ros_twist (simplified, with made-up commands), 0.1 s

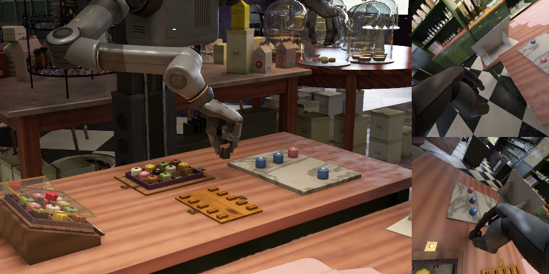R 539 -293 78, 1 1 -100, 59 81 1, 6, tips 17 30 123, 25 62 125, 6 44 66, -13 42 59. L 451 244 291, 0 0 -100, -100 0 0, 32, tips 17 -23 124, 26 -71 125, 6 -71 124, -15 -72 121. Camera 1509 -1359 506, -67 69 -27, 72 70 -1

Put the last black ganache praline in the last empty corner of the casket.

right_twist: {linear: {x: -0.141, y: -0.136, z: 0.003}, angular: {x: 0.03, y: -0.04, z: 0.59}}
right_gripper: {position: 0.000}
right_thumb: {thumb_x: 0.000, thumb_y: 0.000, thumb_z: 0.000}
right_index: {index_x: 0.000, index_y: 0.000, index_z: 0.000}
right_middle: {middle_x: 0.000, middle_y: 0.000, middle_z: 0.000}
right_ring: {ring_x: 0.000, ring_y: 0.000, ring_z: 0.000}
left_twist: {linear: {x: 0.000, y: 0.000, z: 0.000}, angular: {x: 0.00, y: 0.00, z: 0.00}}
left_gripper: {position: 0.032}
left_thumb: {thumb_x: 0.000, thumb_y: 0.000, thumb_z: 0.000}
left_index: {index_x: 0.000, index_y: 0.000, index_z: 0.000}
left_middle: {middle_x: 0.000, middle_y: 0.000, middle_z: 0.000}
left_ring: {ring_x: 0.000, ring_y: 0.000, ring_z: 0.000}
